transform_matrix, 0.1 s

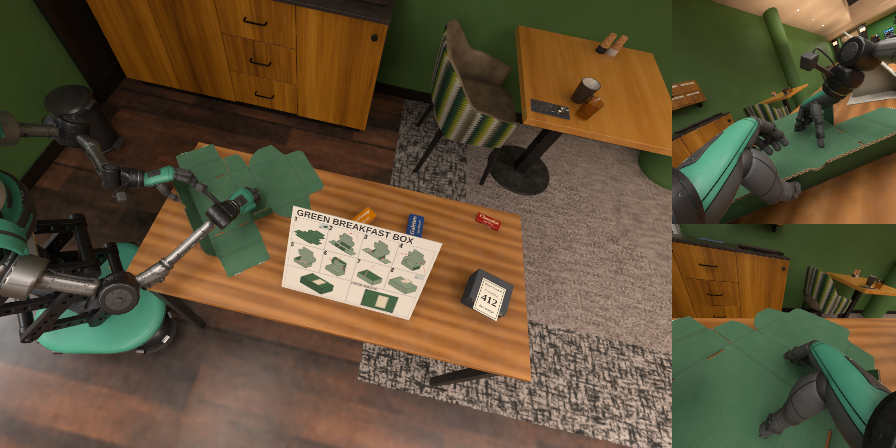R 678 -151 20, -4 47 -88, 96 26 9, 96, tips 16 -12 123, 21 104 125, 4 106 125, -13 108 121, -28 104 102. L 536 -80 71, 47 -35 -81, -86 0 -51, 55, tips 13 -9 124, 21 -79 125, 4 -79 125, -13 -79 122, -27 -81 109. Base. Camera 566 -849 1065, 31 38 -87, 86 -51 9
right matrix: -0.269 0.962 -0.042 0.678 0.846 0.258 0.467 -0.151 0.460 0.090 -0.883 0.020; gripper: 0.096; thumb: 0.016 -0.012 0.123; index: 0.021 0.104 0.125; middle: 0.004 0.106 0.125; ring: -0.013 0.108 0.121; little: -0.028 0.104 0.102
left matrix: -0.175 -0.863 0.475 0.536 -0.936 -0.005 -0.352 -0.080 0.306 -0.506 -0.806 0.071; gripper: 0.055; thumb: 0.013 -0.009 0.124; index: 0.021 -0.079 0.125; middle: 0.004 -0.079 0.125; ring: -0.013 -0.079 0.122; little: -0.027 -0.081 0.109
base: 0.000 0.000 0.000

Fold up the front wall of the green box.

right matrix: -0.266 0.963 -0.049 0.676 0.845 0.258 0.468 -0.151 0.463 0.083 -0.882 0.009; thumb: 0.012 -0.011 0.123; index: 0.021 0.106 0.124; ring: -0.015 0.107 0.122; little: -0.028 0.104 0.103
left matrix: -0.172 -0.866 0.470 0.540 -0.935 -0.006 -0.354 -0.081 0.309 -0.500 -0.809 0.072; gripper: 0.038; thumb: 0.016 -0.021 0.123; index: 0.021 -0.078 0.125
